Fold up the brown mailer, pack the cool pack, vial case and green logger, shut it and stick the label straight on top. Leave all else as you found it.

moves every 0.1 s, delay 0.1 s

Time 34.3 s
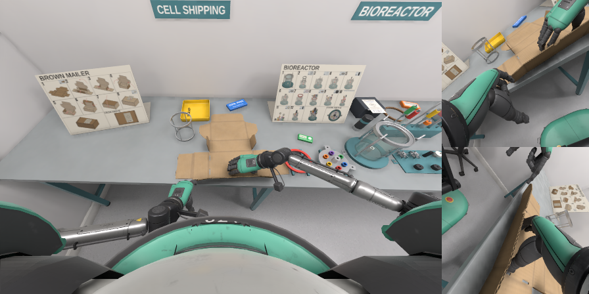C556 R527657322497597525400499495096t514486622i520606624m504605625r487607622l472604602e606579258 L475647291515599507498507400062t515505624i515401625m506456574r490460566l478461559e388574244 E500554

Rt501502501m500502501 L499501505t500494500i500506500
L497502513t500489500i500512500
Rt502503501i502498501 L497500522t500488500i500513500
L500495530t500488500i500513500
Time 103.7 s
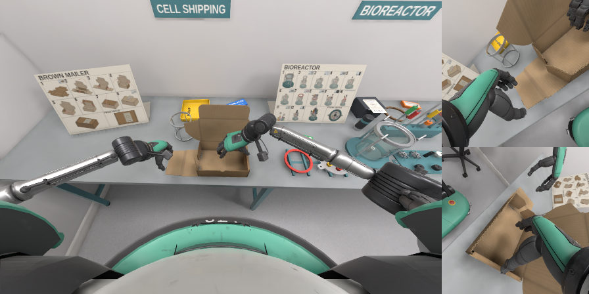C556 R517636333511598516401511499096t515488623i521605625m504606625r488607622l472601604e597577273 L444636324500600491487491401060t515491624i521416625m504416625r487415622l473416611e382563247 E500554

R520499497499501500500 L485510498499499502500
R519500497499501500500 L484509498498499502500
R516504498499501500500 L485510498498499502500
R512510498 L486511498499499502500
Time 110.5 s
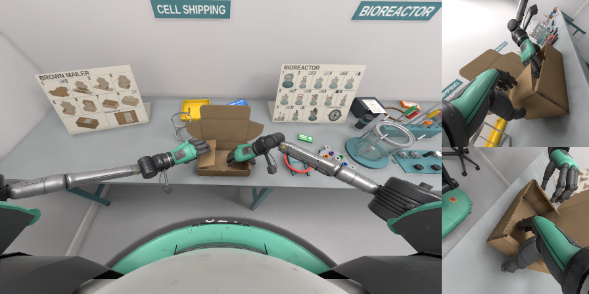C556 R527655332506599515400506500096t516492623i521606624m504604626r488607622l472603603e599581266 L480639335543574552420558483060t515490624i521415626m504416625r487415622l474417611e391566264 E500554

Rm500493502 L504504501505515509500e509478529
L502503501503510506500e506485518
Rm500494502
Rm499494502
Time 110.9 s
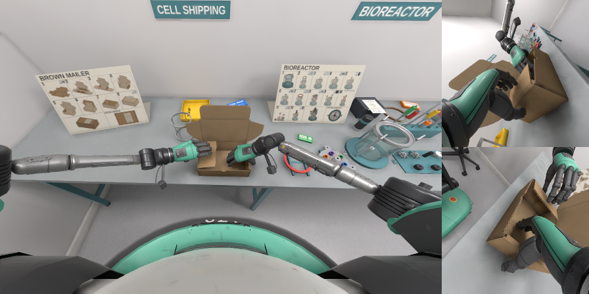C556 R527655332506599515400506500096t516492623i521606624m504604626r488607622l472603603e599581266 L481640335544575550414550502060t515490624i521415626m504416625r487415622l474417611e393558275 E500554

hold
Rm499495502
Li501502499
Rm500496502
hold
Rt501501500
Rm499496502
Rm499497502
Li500502501
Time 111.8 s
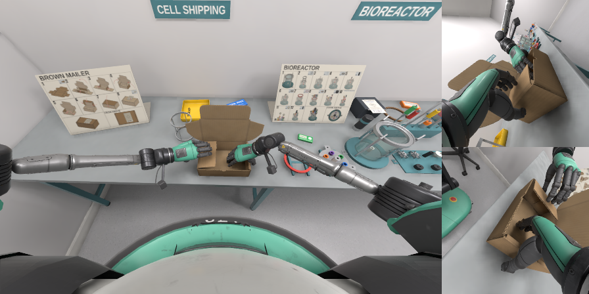C556 R527655332506599515400506500096t516493623i521606624m504605625r488607622l472603603e599581267 L481640335544575550414550501059t515490624i522416625m504416625r487415622l474417611e393558275 E500554

hold
Rm499498502
hold
Li500501500
hold
Rm499499502
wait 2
Li499500500
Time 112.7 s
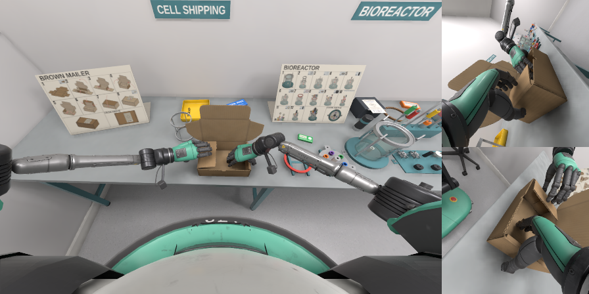C556 R527655332506599515400507500096t516493623i521606624m504606625r488607622l472603603e599581267 L481640335544575550414550501059t515490624i521416626m504416625r487415622l474417611e393558275 E500554

hold
Rt500501500
Rm500499501
Rm500500501
hold
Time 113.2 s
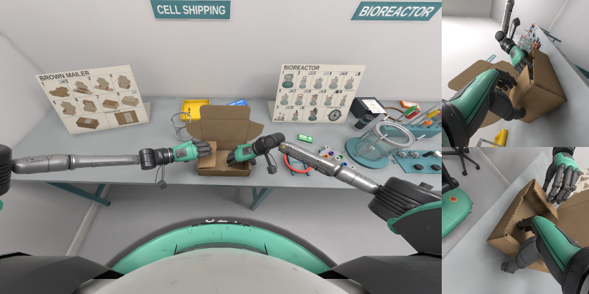C556 R527655332507599515400507501096t516493623i521606624m504606625r488607622l472603603e599581267 L481640335544575550414550502060t515490624i520416626m504416625r487415622l474417611e393558275 E500554

Rt499500501 Li501501499
hold
Rm499500502
Li501501500
hold
Rt500499499 Li501501501
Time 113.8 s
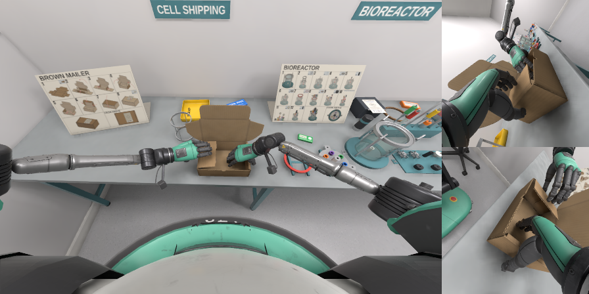C556 R527655332507599515400507501096t515493624i521606624m504606625r488607622l472603603e599581267 L481640335544575550414550501060t515490624i521415625m504416625r487415622l474417611e393558275 E500554

hold
hold
Rt501500500
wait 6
Rm499501502
hold
hold
Li500501500
L501502502500500503500t500495500i500505500m500505500r500505500l499497498
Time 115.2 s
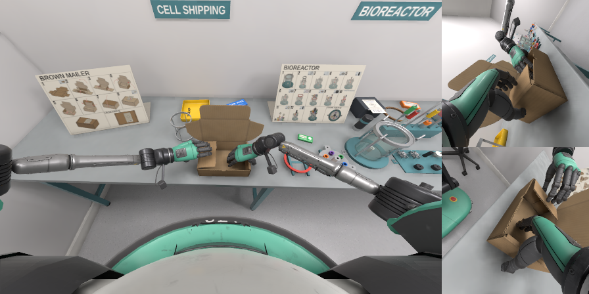C556 R527655332506599515400506500096t516492623i521606624m504606626r488607622l472603603e599581267 L481640335544575550414550501059t515490624i521416626m504416625r487415622l474417611e393558275 E500554

Rm499501501 L503503503500500508500l499497498e502493506
L504504503500500511500t500495500m500505500r500505500l499497498
L504505503500500512500t500496500i500505500m500505500r500505500l499497498e503492508
Rt500498500 L503507503500500512500t500501500i500505500m500505500r500505500e504495508
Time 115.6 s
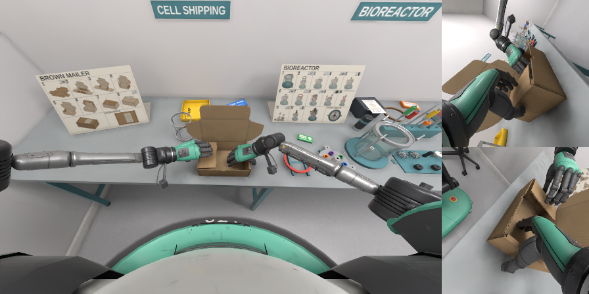C556 R527655332507599515400507501096t516492623i521606624m504606625r488607622l472603603e599581267 L482641335537578550409542502052t515487624i521419626m504421625r488420622l474417611e394556277 E500554

Rm499501501 L502510504501499513500i500505500m500505500r500505500e503501503
L501512503502499512500i500501500m500505500r500505500l499492498e502510497
L499512502502499510500i500499500m500505500r500505500e500514492
L497511502502499507500m500505500r500505500
